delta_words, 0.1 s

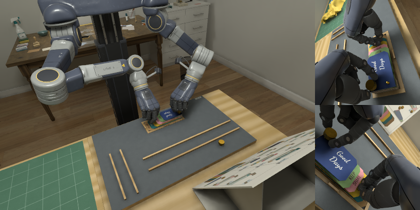R -59 526 577, -9 99 -5, 56 1 -83, 0, tips 15 41 124, 23 48 125, 6 49 125, -10 43 58, -22 40 53. L 59 506 609, -1 100 0, 74 1 67, 3, tips 1 -34 125, 29 -58 126, 7 -45 69, -10 -41 62, -22 -41 56. Base. Camera 571, -4 61 79, 100 6 0

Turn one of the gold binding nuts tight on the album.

R left 1 down 6 away 1 tipleft 1t501506498i499500499m500498499r500500500l500500500 L right 0 tipaway 0 open 9t508507500i493493500m500500500r500500500l501500499 B500500500
